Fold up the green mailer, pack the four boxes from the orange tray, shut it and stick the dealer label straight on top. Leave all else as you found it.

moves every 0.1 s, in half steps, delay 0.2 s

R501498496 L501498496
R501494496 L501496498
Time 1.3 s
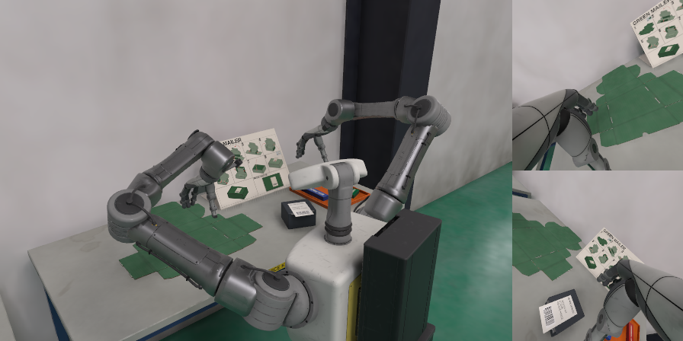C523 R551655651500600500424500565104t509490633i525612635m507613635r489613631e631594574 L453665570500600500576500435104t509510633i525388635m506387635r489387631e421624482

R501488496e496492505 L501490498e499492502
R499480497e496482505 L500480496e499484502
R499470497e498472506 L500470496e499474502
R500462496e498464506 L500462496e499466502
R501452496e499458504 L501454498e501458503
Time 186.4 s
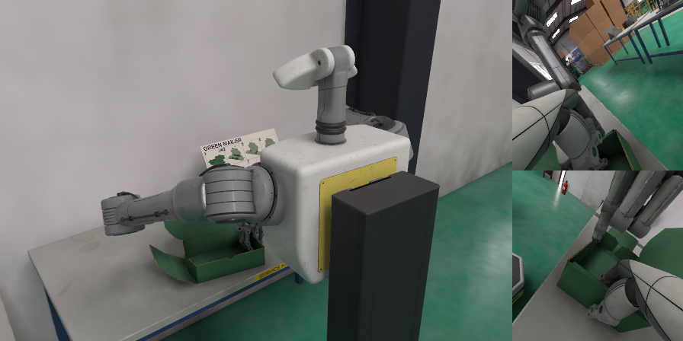C523 R493721598500600500409500458013t516537635i525567635m506565635r488562631e571604609 L494696579515598513410519461000t523452587i519450634m507453580r489457572e411632501

Rt500498500m500502500r500504500
hold
hold
Rt500501500m500499500 L461488487502492497500
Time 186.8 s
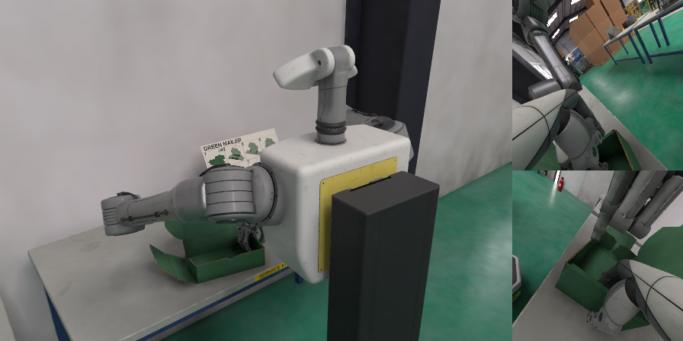C523 R493721598500600500408500460030t515527634i525574635m506573635r488574631e573606609 L494696579515598513410519461000t523452587i519450634m507453580r489457572e411632501

R502498497t501504500i500496500m500495500r500497500 L422478474505486492500
Rt501507500i500493500r500493500 L397472465509482489500
R500498493500502500500t501504500i500496500m500495500r500496500 L398474463509482489500
Rt500503500i500495500m500495500r500496500 L398474466506480490500
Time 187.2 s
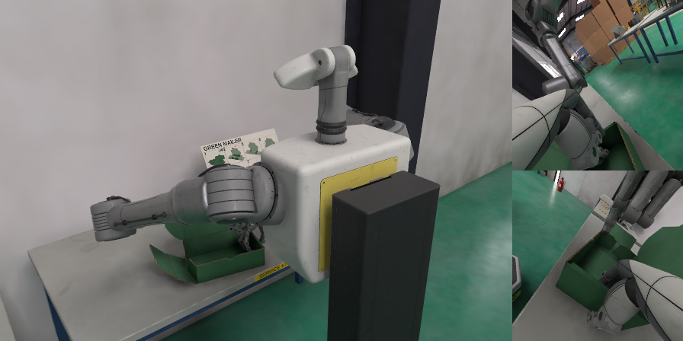C523 R493721599500600500408500460026t515529634i525572635m506571635r488573631e573606609 L484694577518597516413523456000t523452587i519450634m507453580r489457572e407632493

R504500498t500503500i500495500m500495500r500496500 L408476470506482490500
R504500500m500495500 L439484480
Rt501503500i500495500m500495500r500496500 L477494492502496497500
Rt501503500i500495500m500495500r500496500 L498500499
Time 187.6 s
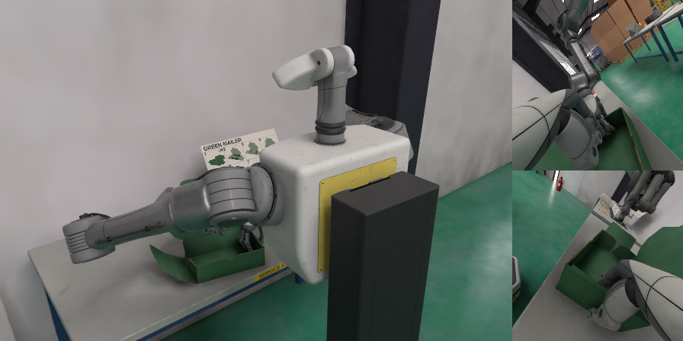C523 R493721598500600500408500461015t516534634i525565635m506565635r488567631e574606609 L464688571522595524421531447000t523452587i519450634m507453580r489457572e399633473

Rt501503500i500495500m500497500r500496500
Rt501503501i500495500m500501500r500496500
Rt500503499i499498499m500498499r500494500
Rt501509497i499496498m500496498r500493500 Lt500500502i499495501m500500501
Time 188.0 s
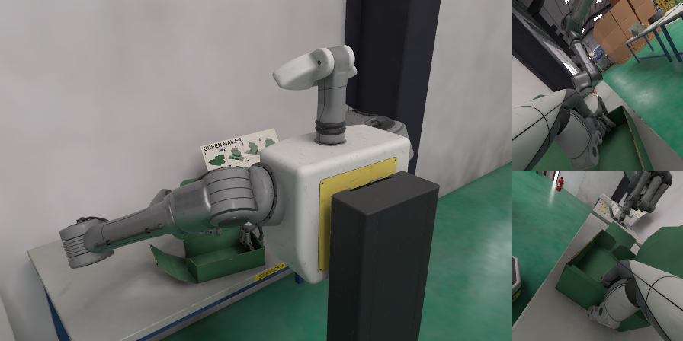C523 R493721598500600500408500461008t516537634i525560636m506561636r488562631e574606609 L463688570522594524422532446000t523452587i519450634m507453580r489457572e399634470

Rt501515494i498493496m500494497r500495499 Lt498501516i498481504m500499512r500501505
Rt501517494i498492497m500495498r500497499 Lt493517540i500462505m499489534r500499525
Rt501517494r500497499 Lt488546545i504448502m499459550r499471553
Rt501516495 Lt489553530i506453497m500438541r498441554
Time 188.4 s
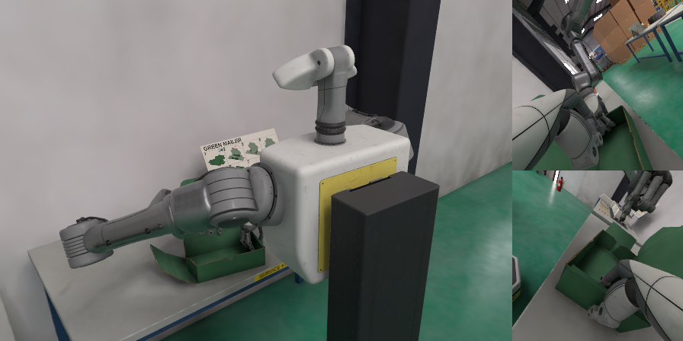C523 R493721598500600500408500461005t516538634i525559635m507559635r488558632e574606609 L463688570522594524422532446000t522452595i518442636m507453587r489457575e399634470

Rt501516494i499492497 Li504476497m501445521r500432532
Rt501516494 Lt497520499i504486497m501470504r501460508
Rt501516494r501496498 Lm501490500r501483498
Rt501516494 Li502492498r501494499
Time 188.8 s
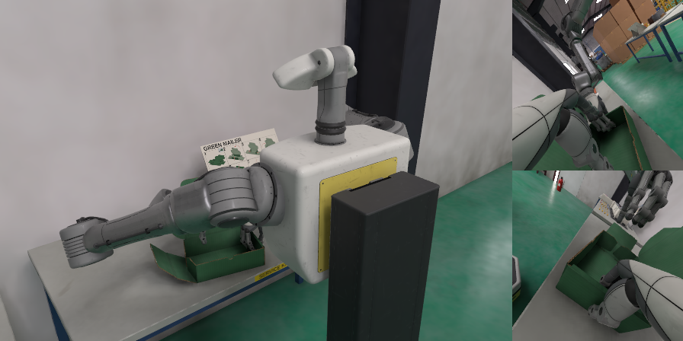C523 R493721598500600500408500461005t517538634i524559635m507559635r488559632e574606609 L463688570522594524422532446094t510504634i523396637m506392636r488397633e399634470

Rt501516494 L480496490501496498500t500499501i500499500m500501500r500497499
Rt501516494r500497499 L445494475503490495500m500502500
Rt501516495 L415496463507484493500t501496501m500503500r500504500
Rt501516495 L408496458508482491500i500502500m500504500
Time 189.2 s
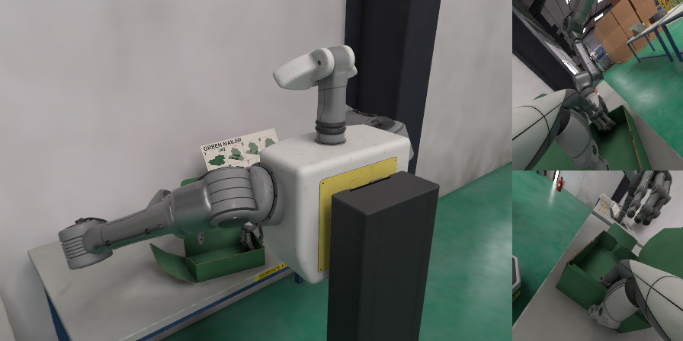C523 R493721598500600500408500461005t517538634i524559635m507559635r489558631e574606609 L460688570523594525423533445104t509509633i525389635m507388635r489388631e398634469

Rt501516495 L410498459508482491500m500505500r500505500
Rt501516494 L413498461508482491500t500499500
Rt501516494 L417500464506480490500t501496500i501501499m500505500r500505500
Rt501516494 L420500466506480490500t500499500i501497499m500499500r500502500
